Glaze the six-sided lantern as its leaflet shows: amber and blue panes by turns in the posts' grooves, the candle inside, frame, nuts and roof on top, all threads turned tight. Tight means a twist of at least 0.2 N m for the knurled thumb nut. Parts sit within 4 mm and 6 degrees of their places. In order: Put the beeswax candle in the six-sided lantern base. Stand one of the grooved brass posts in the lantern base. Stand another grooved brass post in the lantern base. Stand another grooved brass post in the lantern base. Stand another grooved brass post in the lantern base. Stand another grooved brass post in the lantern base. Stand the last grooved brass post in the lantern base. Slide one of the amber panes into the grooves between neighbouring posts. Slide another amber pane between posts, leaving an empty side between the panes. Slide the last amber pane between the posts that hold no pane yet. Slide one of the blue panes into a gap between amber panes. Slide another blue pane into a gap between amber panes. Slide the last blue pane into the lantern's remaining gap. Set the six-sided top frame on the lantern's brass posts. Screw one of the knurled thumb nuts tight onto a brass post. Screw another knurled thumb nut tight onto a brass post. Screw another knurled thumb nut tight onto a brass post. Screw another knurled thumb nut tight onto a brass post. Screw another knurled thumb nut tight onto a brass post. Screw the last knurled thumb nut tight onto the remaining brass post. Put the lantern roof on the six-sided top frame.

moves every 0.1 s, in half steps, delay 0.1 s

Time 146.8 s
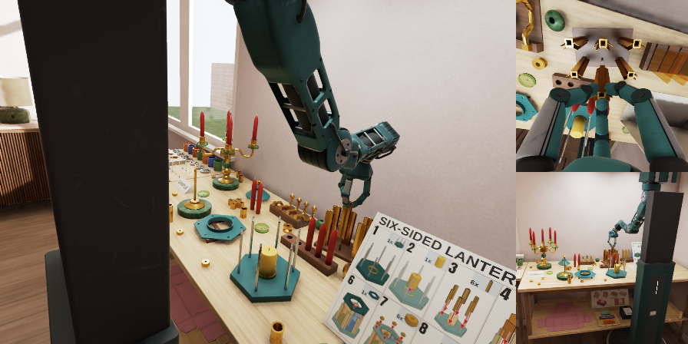C519 R582584444500600500535500406007t500486652i512507652m492505651e536526383

Ri474483480
Ri474483480
Ri474483480
Ri474483480
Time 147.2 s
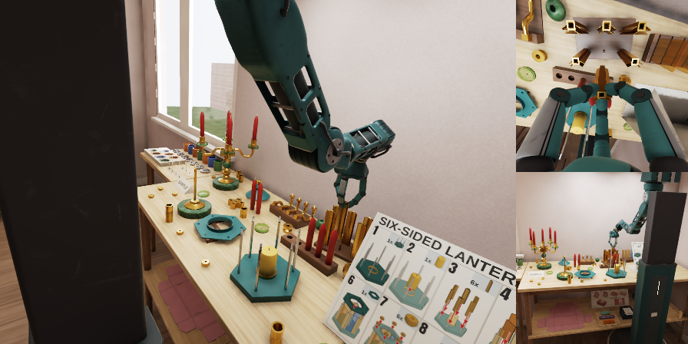C519 R579583442500600500535500406007t500486652i512507652m492505651e535527383

Ri474483480
Ri474483480
Ri474483480
Ri474483480
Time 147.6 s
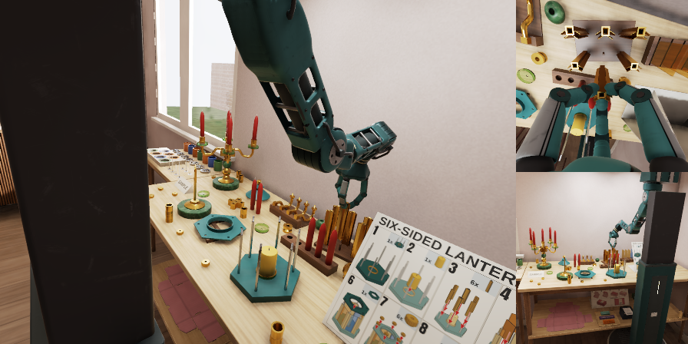C519 R579583442500600500535500406007t500486652i512507652m492505651e535526383

Ri474483480
Ri474483480
R500486500500506500500i474482480
R497460498500518500500i474482480
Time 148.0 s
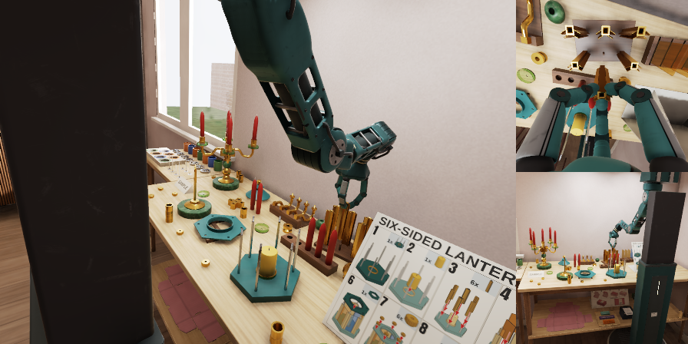C519 R580583442500600500534500406007t500486652i512507652m492505651e535527382

R491434495500532500500i474482480
R482412487500546500500t501521488i474482480
R469408475500554500500t501521488i474482480
R453420461500556500500t501521488i474482480
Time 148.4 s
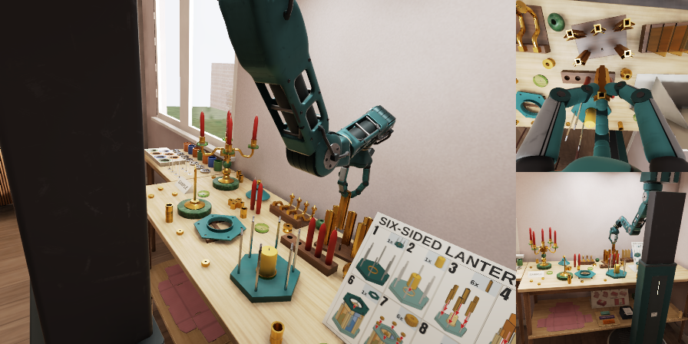C519 R577568440500600500508500400007t500486652i512507652m492505651e530531380

R436438446499556502500t501521488i474482480
R425454435499556502500t501521488i474482480
R417468428497546501500t501521488i475482480
R416480425497524501500t501521488i475482480
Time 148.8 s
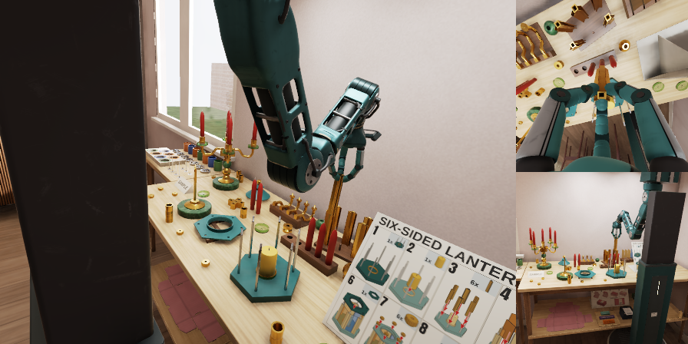C519 R563556429500600501468501405007t500486652i512507652m492505651e519538372

R416490430497508501500t501521488i475482480
R411498439t501521488i475482480
R419508453t501521488i475482480
R441520470t501521488i475482480
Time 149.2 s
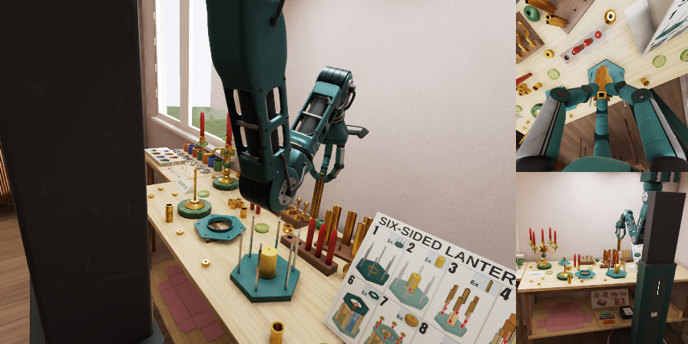C519 R545554415501600501461501408007t500486652i512507652m492505651e506544362

R468524484t501521488i475482480
Rt501521488i475482480
R500504500t501521488i475481480
Rt501521488i475481480
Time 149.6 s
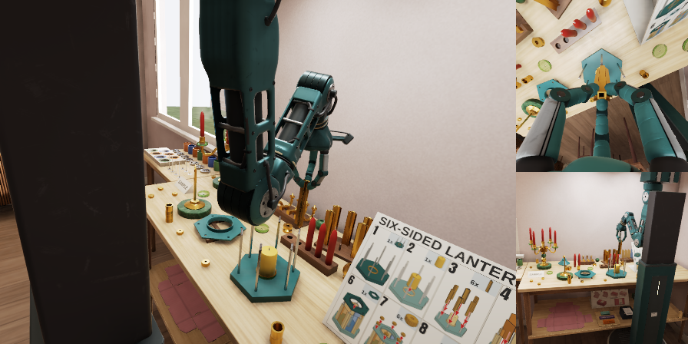C519 R539557412500600500462500408007t500486652i512507652m492505651e502545358

Rt501521488i475481480
R498504499t501521488i475481481
R498510499502500497500t501521488i475481481
R500516500503502495500t501521488i475481480
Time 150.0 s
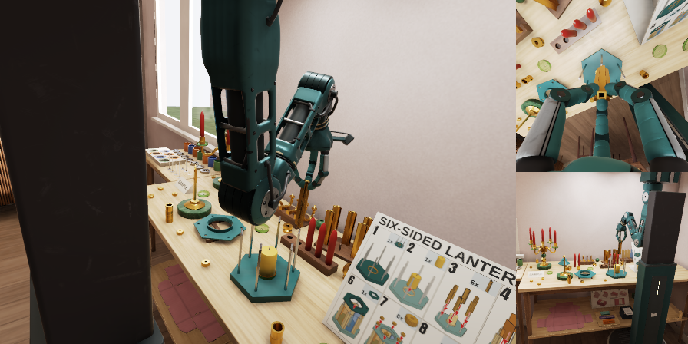C519 R539558412500600500462500408007t500486652i512507652m492505651e502545357

R502520501t501521488i475481480
R500522500t501521488i475481480
R500522500t501521488i475481480
R500522500t501521488i475481480
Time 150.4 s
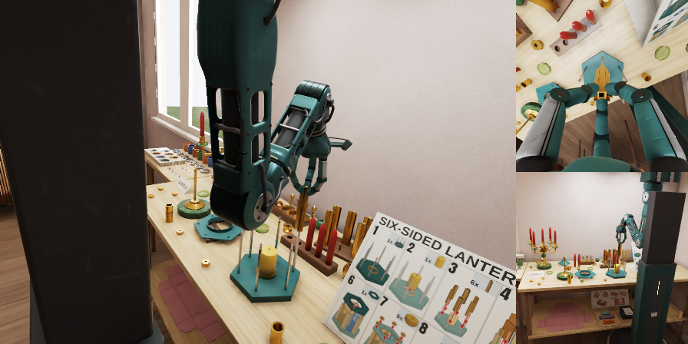C519 R539562412502600501461502408007t500486652i512507652m492505651e499546354

R500522500t501521488i475481480
R500528500t501521488i475481480
R500540500t501521488i475481480
R498554499t501521488i475481481
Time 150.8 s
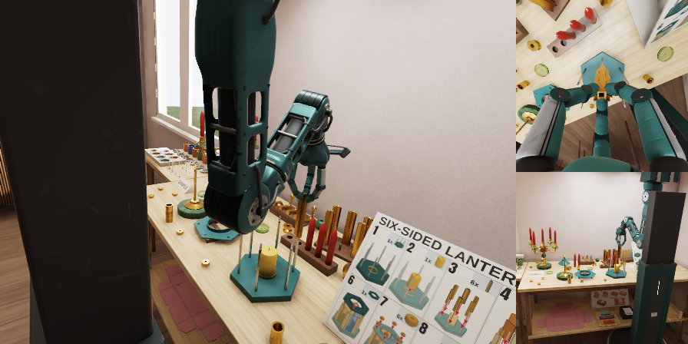C519 R539568412502600501461502408007t500486652i512507652m492505651e496546350

R500562500t501521488i475481481
R500568500t501521488i475481480
R500570500503500499500t501521488i475481480
R500568500t501521488i475481481m523487483
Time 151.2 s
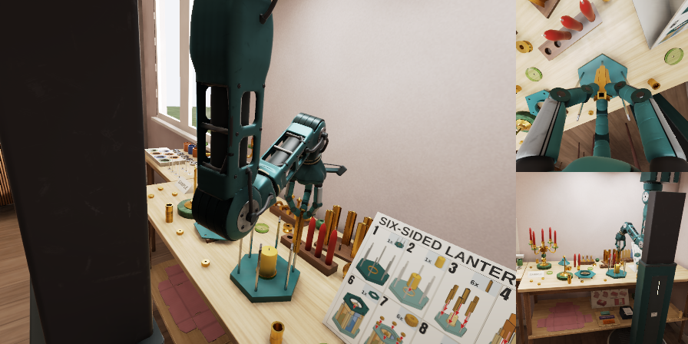C519 R539582412502600501461502408007t500486652i512507652m492505651e492546345

R500564500t501521488i475481481
R500554500t501522488i475481481
R500538500t501521488i475481481
R500520500t501521488i475481480
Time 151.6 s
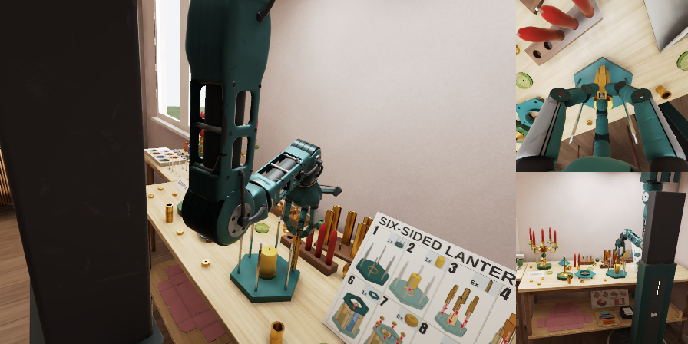C519 R539595412502600502461502408007t500487652i512507652m492505651e491546343

Rt501521488i475481480
R500502500t501521488i475481481
Rt501521488i475481481
Rt501521488i475481480
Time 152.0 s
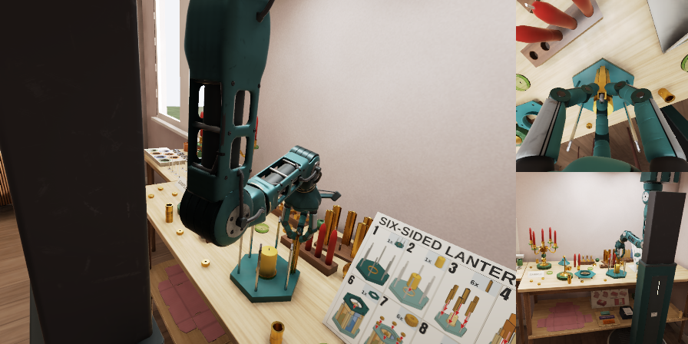C519 R539596412503600502461503408010t500485652i513507653m491505652e490546343

Rt501512494i486488491m513492492
Rt500501499i498499499m501499499
Rt500499500i501500500m499500500
Rt500499500i501501500m499501500
Rt500498500i501501500m499501500
Rt500498500i502501500m498501500
Rt500492500i506504500m491505500
Rt500487500i511506499m486508500
